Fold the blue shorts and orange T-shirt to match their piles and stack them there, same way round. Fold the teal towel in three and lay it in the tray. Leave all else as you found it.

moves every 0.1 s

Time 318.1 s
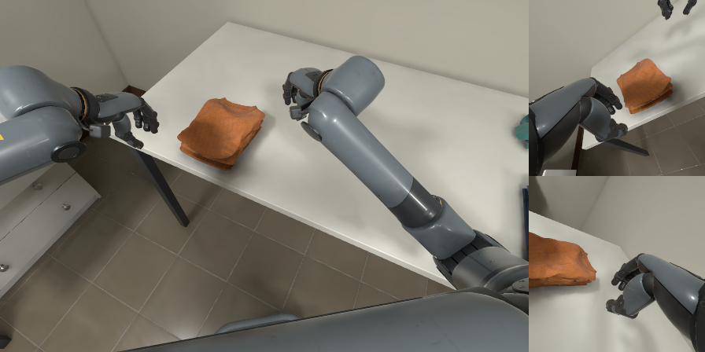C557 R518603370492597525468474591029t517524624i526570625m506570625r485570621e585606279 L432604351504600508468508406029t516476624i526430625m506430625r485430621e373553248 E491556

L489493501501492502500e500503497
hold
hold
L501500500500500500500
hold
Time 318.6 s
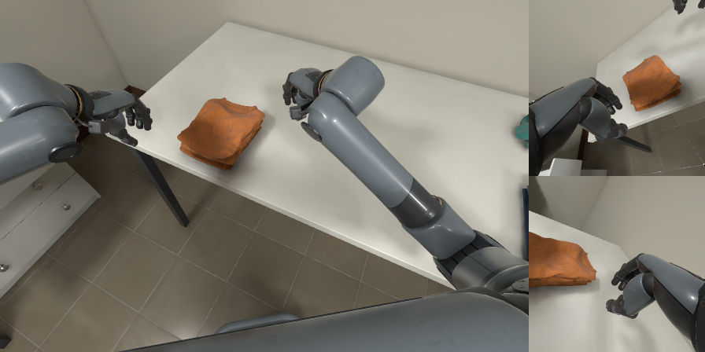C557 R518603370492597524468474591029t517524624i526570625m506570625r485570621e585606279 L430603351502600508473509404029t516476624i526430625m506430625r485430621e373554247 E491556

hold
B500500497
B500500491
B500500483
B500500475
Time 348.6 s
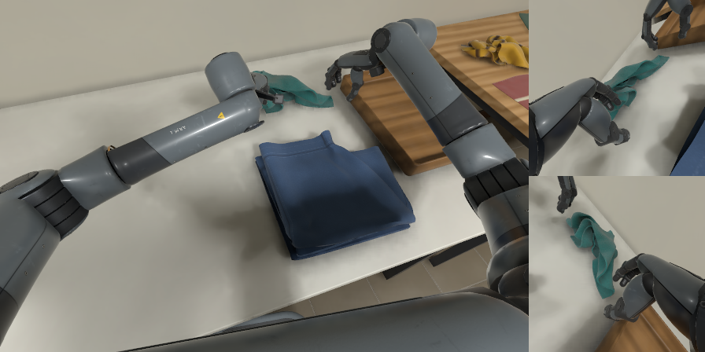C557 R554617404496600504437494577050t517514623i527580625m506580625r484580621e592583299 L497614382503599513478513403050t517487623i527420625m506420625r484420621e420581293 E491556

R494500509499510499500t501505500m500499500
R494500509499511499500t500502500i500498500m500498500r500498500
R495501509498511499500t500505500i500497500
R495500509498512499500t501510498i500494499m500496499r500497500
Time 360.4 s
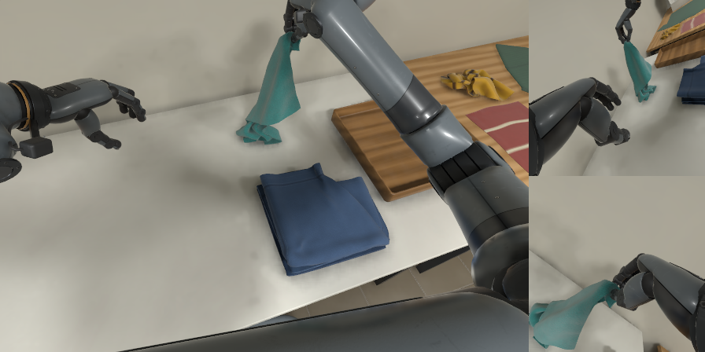C557 R518580406489595528465470589000t518544621i525562626m506557624r487551621e580582307 L434586338512597523455526415050t517487623i527420625m506420625r484420621e372535229 E491556

R500478500e500478500 L500478500e500478500
R500478500e500479500 L500478500e500479500
R500480500e500480500 L500480500e500481500
R500481499e500481500 L500481500e500481500
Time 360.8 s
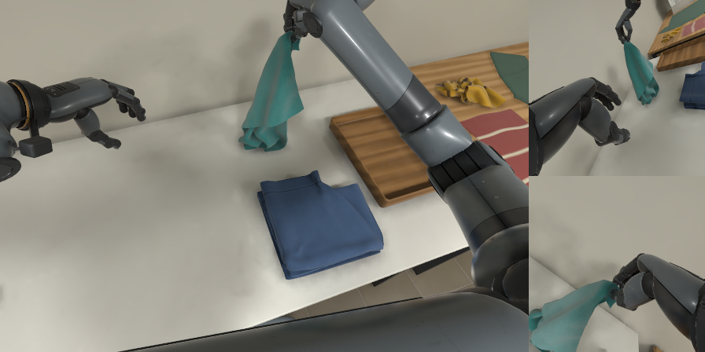C557 R518579406489595528465470588000t518544621i525562626m506557624r487551621e580583307 L434586338512597523455526415050t517487623i527420625m506420625r484420621e372536229 E491556

R500481499e500481500 L500481500e500480500
R500480500e500480500 L500480500e500480500
R500480500e500480500 L500480499e500481500
R500480500e500480500 L500481499e500481500
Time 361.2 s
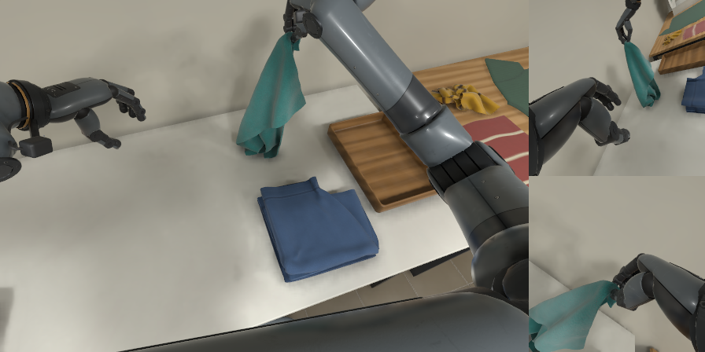C557 R518580406489595528465470589000t518544621i525562626m506557624r487551621e580583307 L434586338512597523455526415050t517487623i527420625m506420625r484420621e372536229 E491556

R500480499e500480500 L501481500e500480500
R500480499e500480500 L501480500e500480501
R501481500e500480500 L500481500e500481500
R500483500e500481499 L500483499e499484500
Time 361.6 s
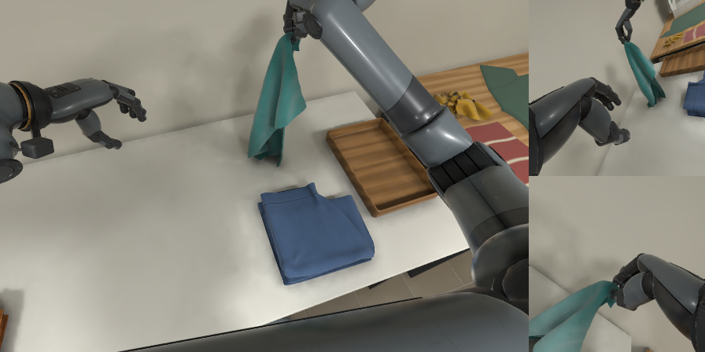C557 R518580406489595528465470588000t518544621i525562626m506557624r487551621e580583307 L434586338512597523455526415050t517487623i527420625m506420625r484420621e372536229 E491556

R500487500e500485498 L500487499e499487500
R500492499e500491499 L500492500
hold
hold
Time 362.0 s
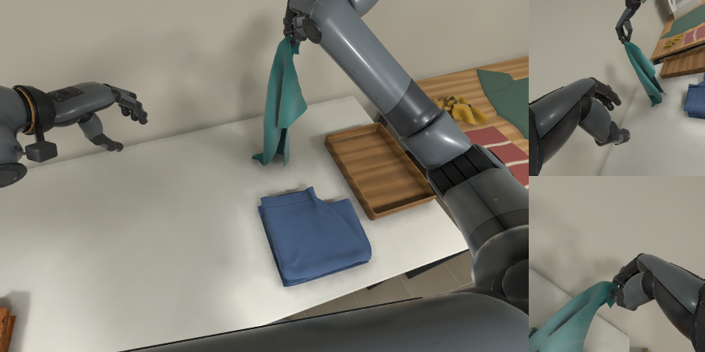C556 R518581406489595528465470588000t518544621i525562626m506557624r487551621e580584306 L434588338512597523455526415050t517487623i527420625m506420625r484420621e372538229 E491556

hold
R500498500
L500499499
hold
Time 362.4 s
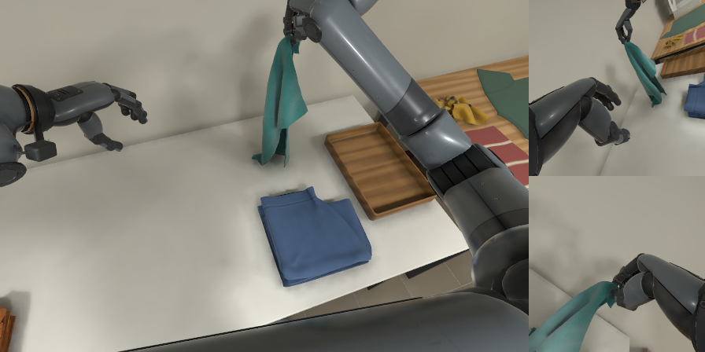C557 R518581406489595528465470588000t518544621i525562626m506557624r487551621e580584306 L434588338512597523455526415050t517487623i527420625m506420625r484420621e372538229 E491556

B500500502
B500500511
B500500527
R498499500 B500500545
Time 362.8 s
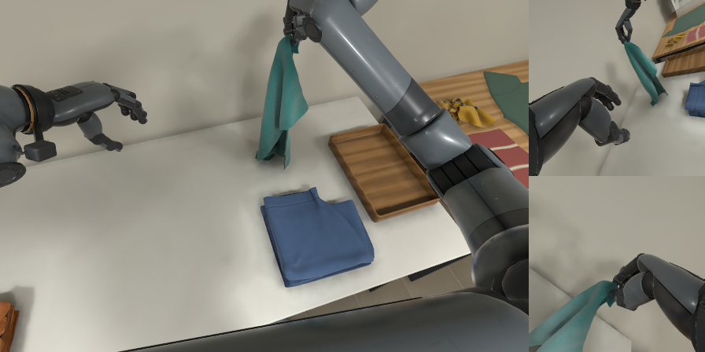C557 R518581406489595528465470589000t518544621i525562626m506557624r487551621e579584306 L434588338512597523455526415050t517487623i527420625m506420625r484420621e371538229 E491556

L497500498 B500500558
R495499499 L496500498 B500500566
B500500568
R499499499 B500500566
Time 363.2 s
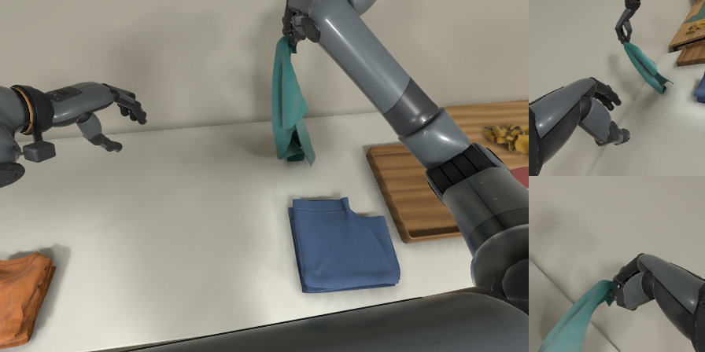C557 R518581406489595528464470588000t518544621i525562626m506556624r487551621e580584307 L434588338512597523455526415050t517487623i527420625m506420625r484420621e372537229 E491556

B500500560
B500500550
R502499499 B500500537
R502499500 B500500520
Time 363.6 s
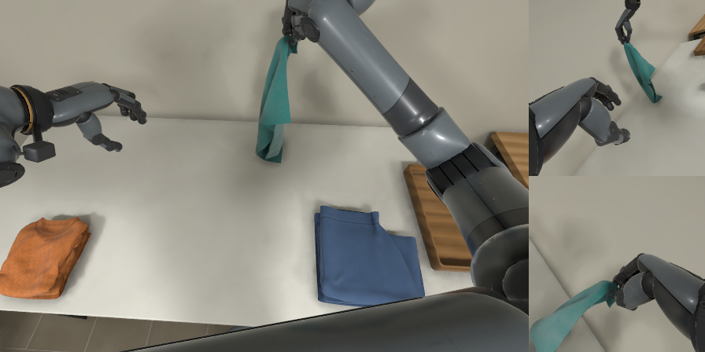C557 R518581406489595528464470588000t519544621i525562626m506556624r487551621e580584307 L434588338512597523455526415050t517487623i527420625m506420625r484420621e372537229 E491556

R503500500i498475490
R504500500 L503499501
hold
Rt503526486
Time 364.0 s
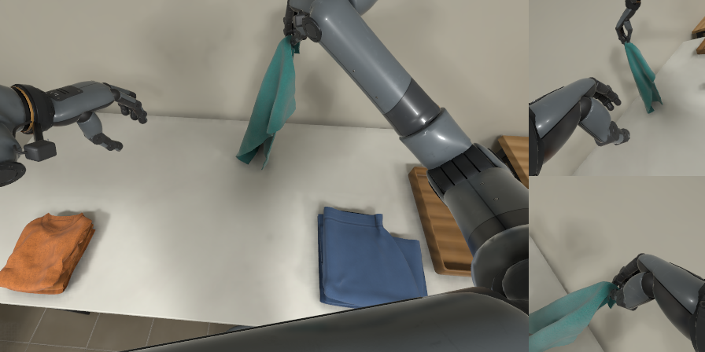C557 R518581406489595528465470589000t519544621i525561626m506556624r487551621e580584306 L434587338512597523455526415050t517487623i527420625m506420625r484420621e371538229 E491556

Ri498475489m500490495
hold
hold
hold
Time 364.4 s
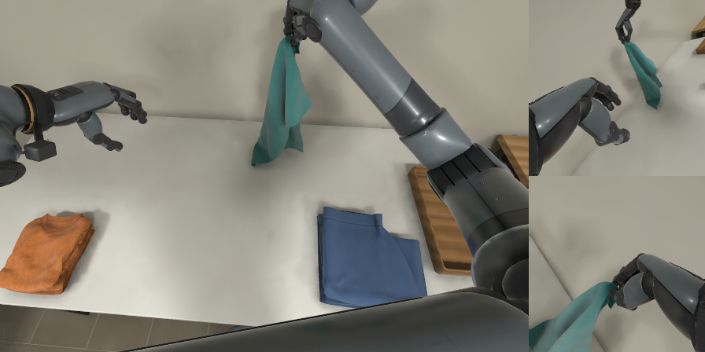C557 R518581406489595528465470588000t519544621i525561626m506556624r487551621e580584307 L434587338512597523455526415050t517487623i527420625m506420625r484420621e372538229 E491556

L501500500
hold
hold
hold
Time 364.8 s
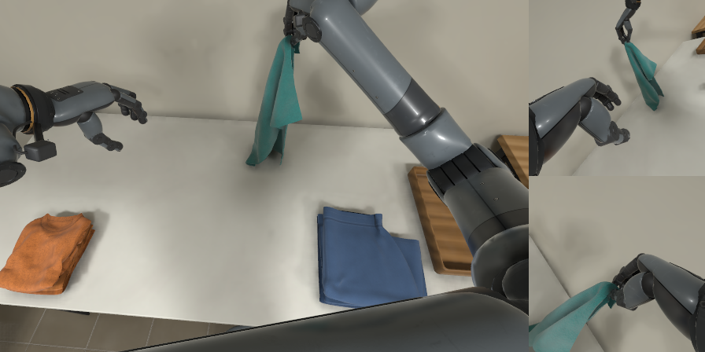C557 R518581406489595528465470588000t519544621i525561626m506556624r487551621e580584306 L434588338512597523455526415050t517487623i527420625m506420625r484420621e371538229 E491556

hold
hold
hold
hold
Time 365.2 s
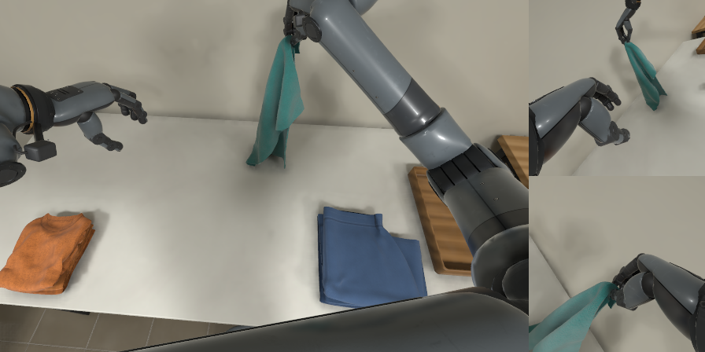C557 R518581406489595528465470588000t519544621i525561626m506556624r487551621e580584307 L434588338512597523455526415050t517487623i527420625m506420625r484420621e372538229 E491556

hold
hold
hold
hold
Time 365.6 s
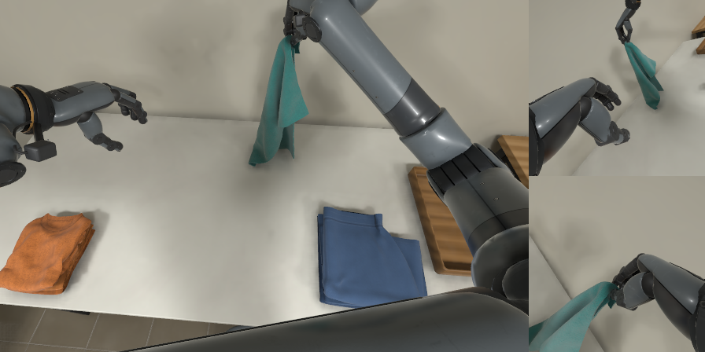C557 R518581406489595528465470588000t519544621i525561626m506556624r487551621e580584306 L434588338512597523455526415050t517487623i527420625m506420625r484420621e372538229 E491556

hold
hold
hold
hold
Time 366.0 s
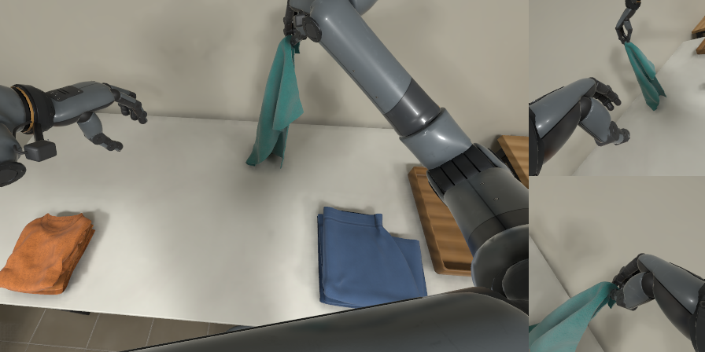C557 R518581406489595528465470588000t519544621i525561626m506556624r487551621e580584306 L434588338512597523455526415050t517487623i527420625m506420625r484420621e372538229 E491556

hold
hold
hold
hold
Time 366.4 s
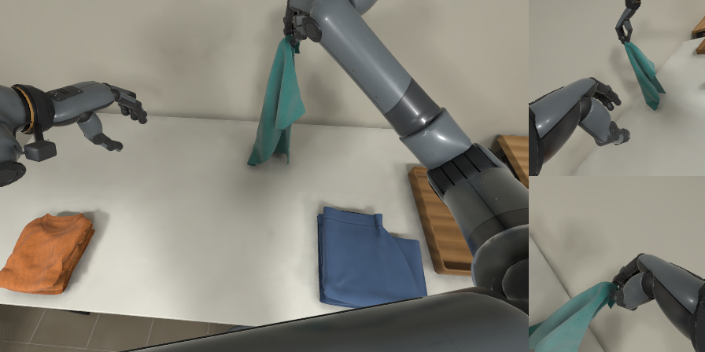C557 R518581406489595528465470588000t519544621i525561626m506556624r487551621e580584306 L434588338512597523455526415050t517487623i527420625m506420625r484420621e372538229 E491556

hold
hold
hold
hold
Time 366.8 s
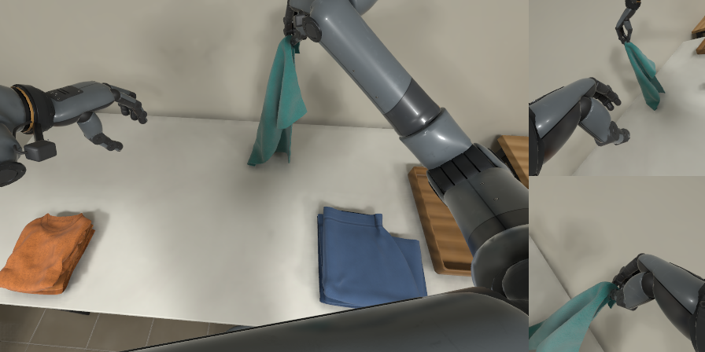C557 R518581406489595528465470588000t519544621i525561626m506556624r487551621e580584306 L434588338512597523455526415050t517487623i527420625m506420625r484420621e372538229 E491556

hold
hold
hold
hold
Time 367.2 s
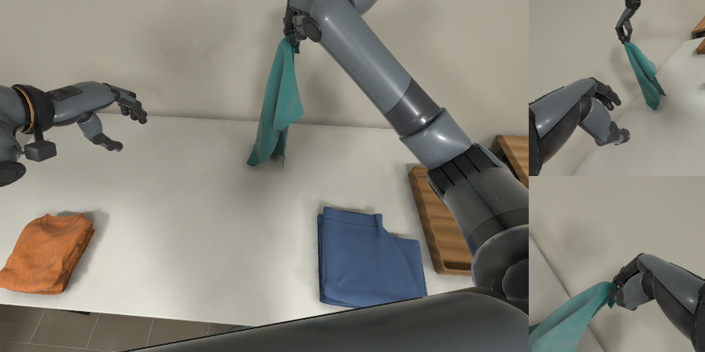C557 R518581406489595528465470588000t519544621i525561626m506556624r487551621e580584306 L434588338512597523455526415050t517487623i527420625m506420625r484420621e372538229 E491556

hold
hold
hold
hold
